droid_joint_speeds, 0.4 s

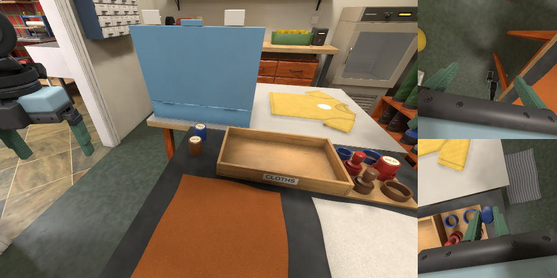R joints 152 71 -98 79 -94 90 -154, 574 -568 951, 32 -11 -94, -32 -95 0, 23. L joints 153 47 -101 94 109 -98 47, 540 272 952, 0 0 -100, 0 -100 0, 110. Torso joints 260. Base. Camera 245 -7 1176, 81 -7 -59, -9 -100 0

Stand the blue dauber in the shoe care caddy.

[-0.09, -0.25, 0.10, 0.31, 0.01, 0.05, 0.57, 0.89, 0.00, 0.00, 0.00, 0.00, 0.00, 0.00, 0.00, 0.00, 0.000, 0.000, 0.000, 0.000]
